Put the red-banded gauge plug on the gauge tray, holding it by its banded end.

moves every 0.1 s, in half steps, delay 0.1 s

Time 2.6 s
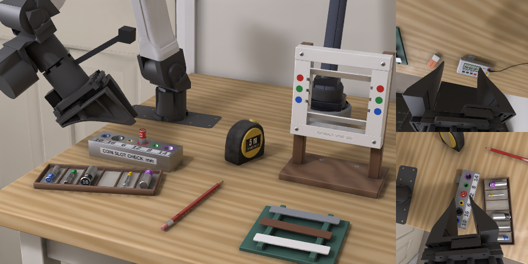C522 R473603509563577499500498400032 L596598431500600502594501466075

hold
hold
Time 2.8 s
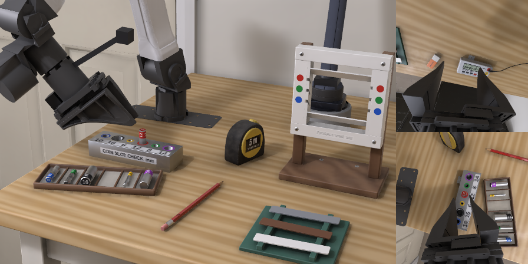C522 R473604509564576498499498400032 L596598431500600502594501466075

R506506502
R508512499502502497500
R512520497502502497500
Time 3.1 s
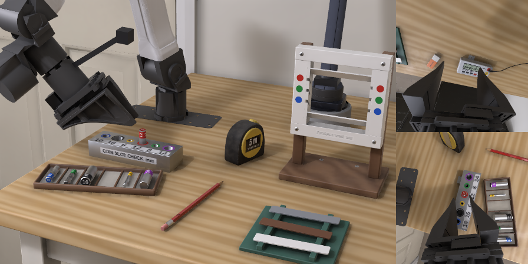C522 R474604509565576499500499400032 L596598431500600502594501466075

R516524495504502495500
R521528496
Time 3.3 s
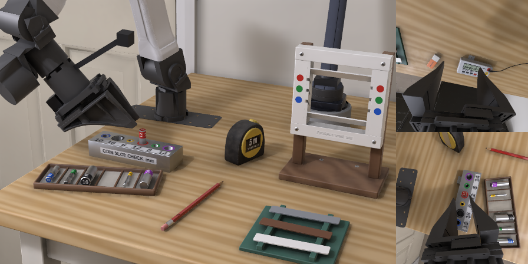C522 R474605509565576499499499400032 L596598431500600502594501466075

R519528494504500495500
R514524495505500496500
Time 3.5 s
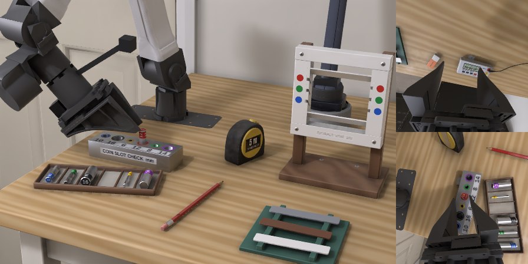C522 R476608509566575500499500400032 L596598431500600502594501466075

R508518496
R507512498
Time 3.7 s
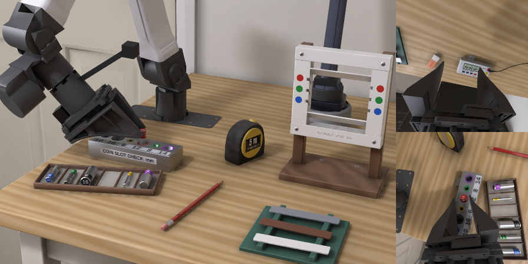C522 R477609509566575501499501400032 L596598431500600502594501466075

hold
hold
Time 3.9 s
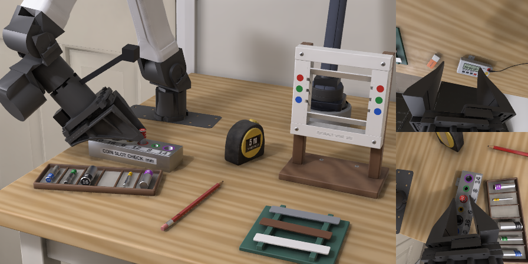C522 R477610508566575501499502400032 L596598431500600502594501466075

R506504499501502498468
hold
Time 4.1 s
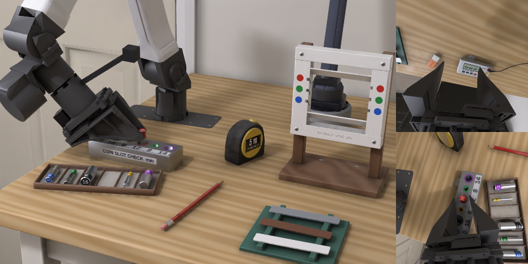C522 R477610508566575501499502400032 L596598431500600502594501466075

hold
hold
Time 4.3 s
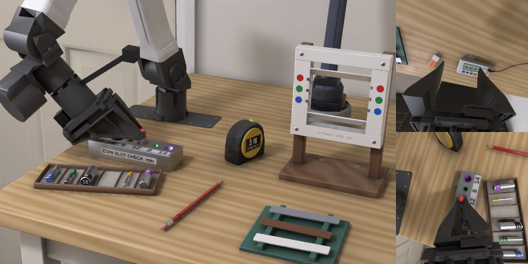C522 R477610508566575500498502400011 L596598431500600502594501466075

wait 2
R503492500500498500500
R501480498
R501468498
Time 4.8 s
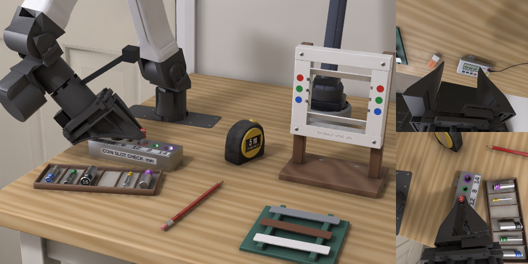C522 R477610508566575500498502400011 L596598431500600502594501466075

R501462498497500500500
R503458500
